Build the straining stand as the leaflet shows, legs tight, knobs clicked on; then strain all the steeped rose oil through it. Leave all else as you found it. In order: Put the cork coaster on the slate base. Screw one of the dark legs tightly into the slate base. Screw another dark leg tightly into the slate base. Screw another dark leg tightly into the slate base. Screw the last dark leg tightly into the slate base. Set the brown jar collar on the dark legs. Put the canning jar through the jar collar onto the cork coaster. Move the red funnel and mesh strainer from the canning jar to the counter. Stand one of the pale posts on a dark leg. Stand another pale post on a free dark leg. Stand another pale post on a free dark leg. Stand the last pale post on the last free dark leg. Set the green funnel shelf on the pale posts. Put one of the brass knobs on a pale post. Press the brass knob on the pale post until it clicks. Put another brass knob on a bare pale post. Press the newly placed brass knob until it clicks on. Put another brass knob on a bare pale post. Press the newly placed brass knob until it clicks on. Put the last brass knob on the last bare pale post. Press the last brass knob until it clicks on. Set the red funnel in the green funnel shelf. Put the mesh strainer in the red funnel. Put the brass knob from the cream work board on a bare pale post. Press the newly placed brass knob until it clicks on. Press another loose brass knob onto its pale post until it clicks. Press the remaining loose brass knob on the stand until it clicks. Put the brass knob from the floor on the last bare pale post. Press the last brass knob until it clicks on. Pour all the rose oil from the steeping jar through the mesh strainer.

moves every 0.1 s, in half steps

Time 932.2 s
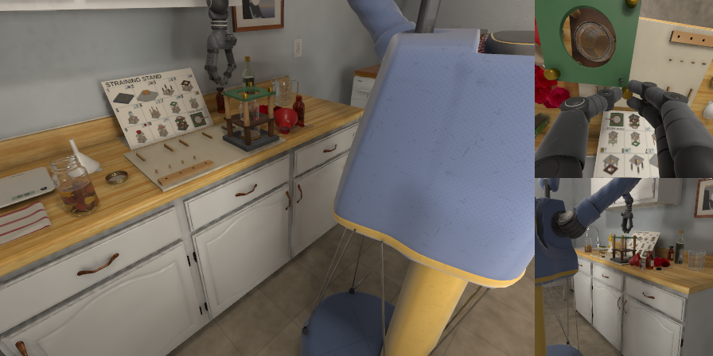C531 R450563538497600496430495429006t500487676i515515677m485516678e561460566

hold
hold
hold
hold
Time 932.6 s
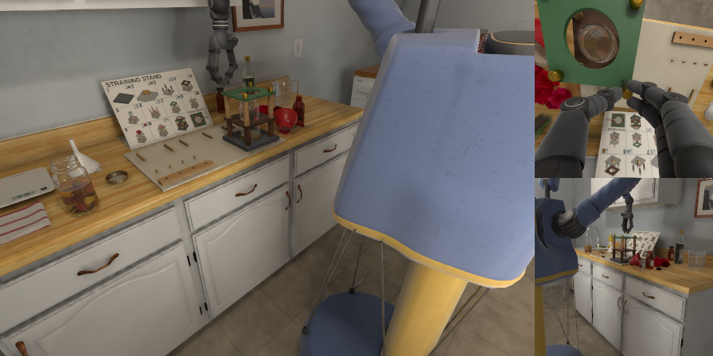C531 R450563538497600496430495429006t500487676i515515677m485516678e561460566

hold
R500496497
R498496496
hold
R501498496
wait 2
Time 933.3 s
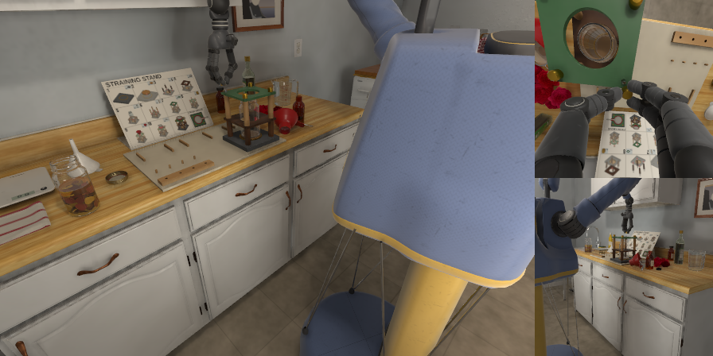C531 R450563538497600496430496429006t500487676i515515677m485516678e561460566

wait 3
R501498496
R505502494499500502500
R508506493
R511508496499500502500t500510496m500489495
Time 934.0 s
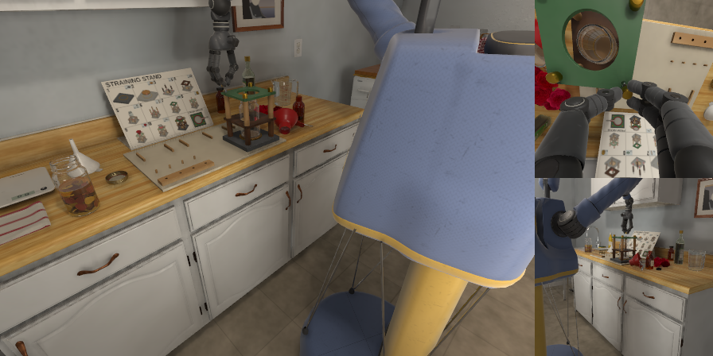C531 R451564537497600496430495429006t500487676i515515677m485516678e562461568

R508506496499500502500
R506506495499500502500
R505506496499500502500
R504508495
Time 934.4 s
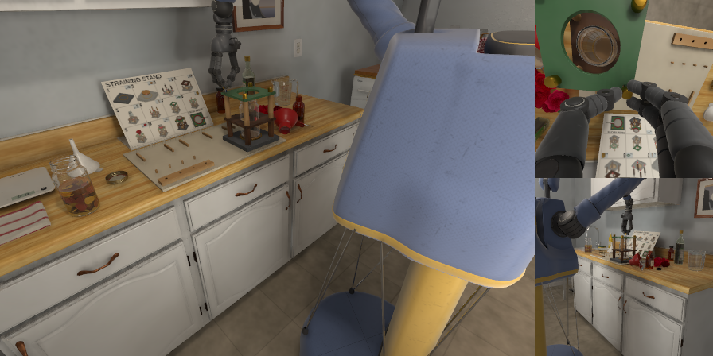C531 R452566537495600495430493429006t500486676i515514677m485516677e564463570

R502510497
R501510496
R501510496
R501496496
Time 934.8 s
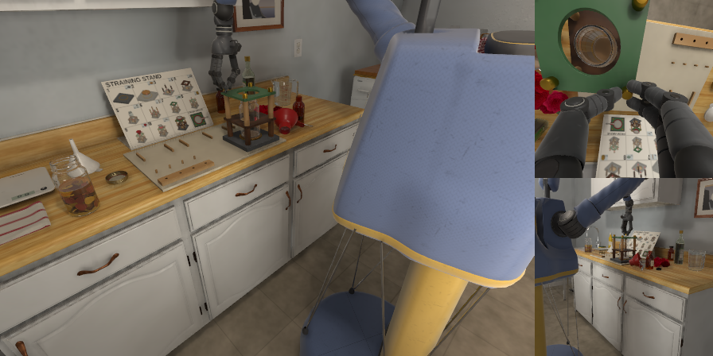C531 R452568537495600495430493429006t500486676i515514677m485515677e563464571

hold
hold
hold
R502498497
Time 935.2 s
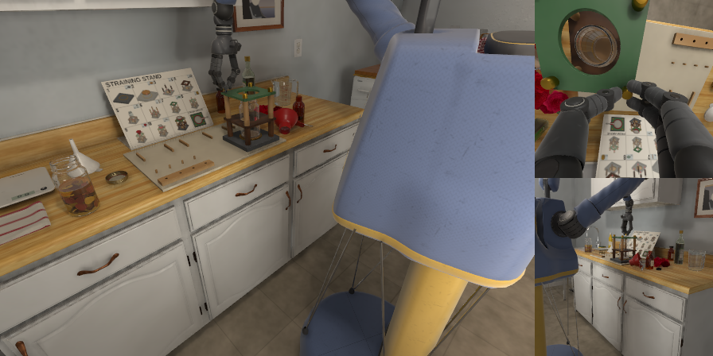C531 R452568537495600495430493429006t500486676i515514677m485516677e563464571

hold
hold
R498488499
R497476500
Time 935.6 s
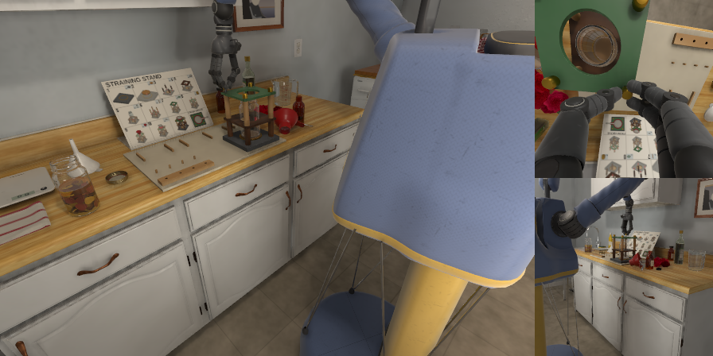C531 R452567538495600495430493429006t500486676i515514677m485516677e564464571

R494474501
R492482504
R494490505
hold
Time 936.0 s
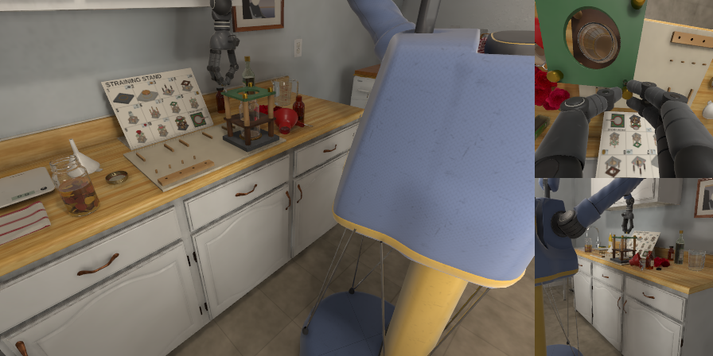C531 R451564539496600495430493429006t500486676i515514677m485516677e563463570

hold
R501496496
hold
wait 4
R502498494
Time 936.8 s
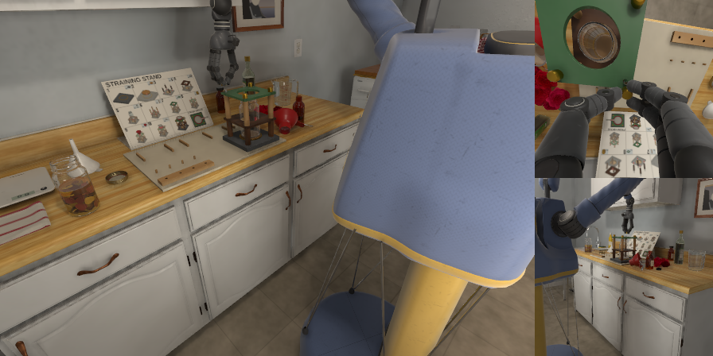C531 R451564539495600495430493429006t500486676i515514677m485516677e563463569

R504502491503500500500
R506504489504500498500
R506506489505500496500
R506506492504500495500
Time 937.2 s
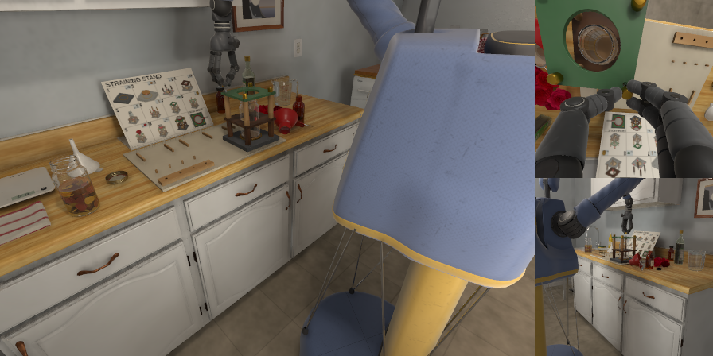C531 R452565538497600497430496429006t500486676i515514677m485516677e562462568

R506506492502500497500
R503506492
R502508494
R501508496
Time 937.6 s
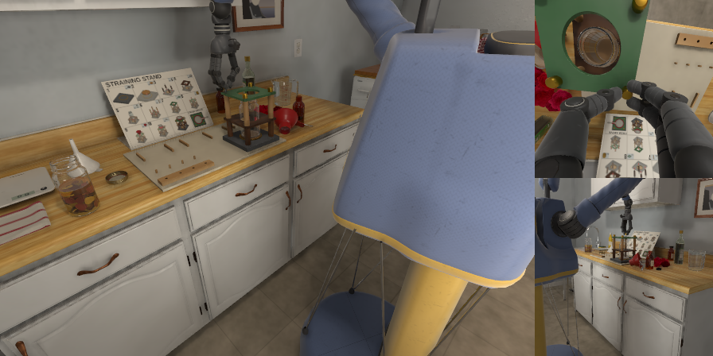C531 R452567537498600498430497428006t500486676i515514677m485516677e561462568

R500508497
R500508497
R502510497
R502510497e494504501
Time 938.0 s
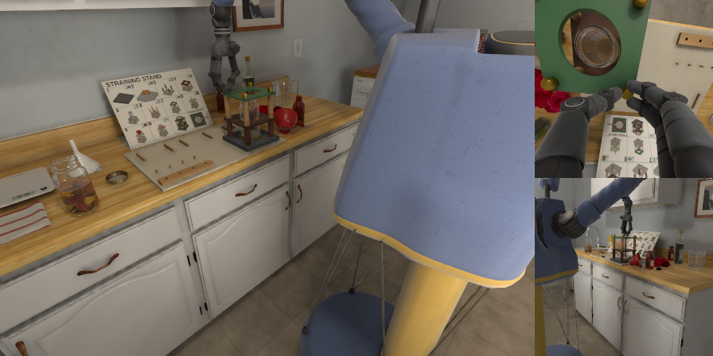C531 R452569537498600498430497429006t500486676i515514677m485516677e560464569

R500506497
R501496496e496508505
hold
hold
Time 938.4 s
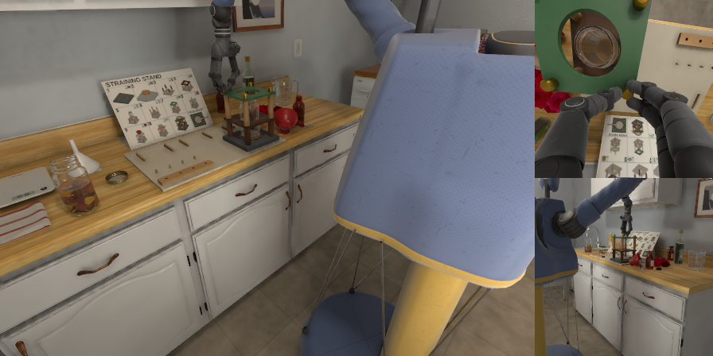C531 R453570537498600498430497428006t500486676i515514677m485515677e560464569

hold
hold
hold
R500498497t500506497i500495498m500494498
Rt500501500i500499500m500499500
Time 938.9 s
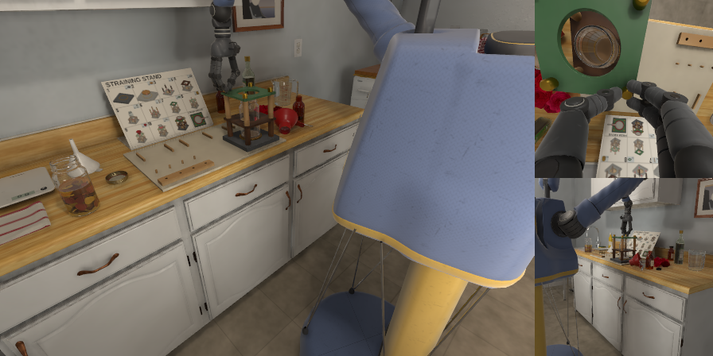C531 R452569537498600498430497428007t500486676i515514677m485516677e560464569

Rt500499500i500501500m500501500
Rt500498500i500503500m500503500
Rt500497500i500504500m500504500
Rt500492500i500507500m500507500
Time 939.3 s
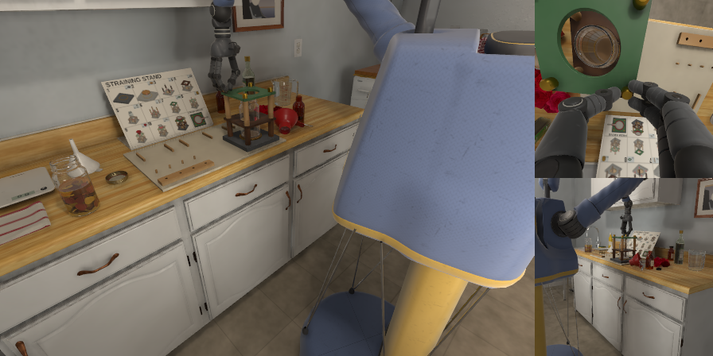C531 R452570537498600498430497429013t500483676i515517677m485519677e560464569

Rt500489500i500511500m500511500
Rt500490500i500508500m500507500
Rt500492500m500502501
Rt500498500i500501501m500499501
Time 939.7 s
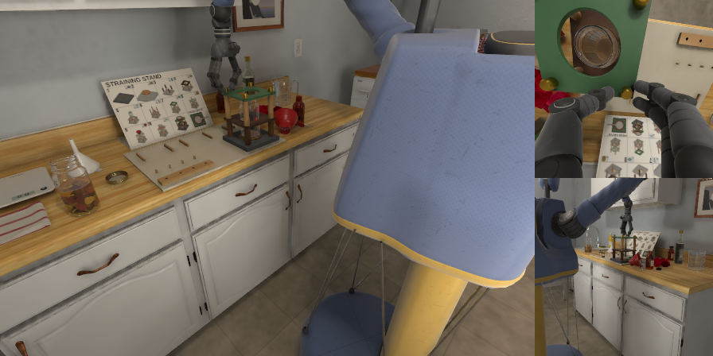C531 R452570537498600498430497428032t500472676i515526678m485527678e560464569

hold
hold
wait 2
R501474496
R496456492501500498500
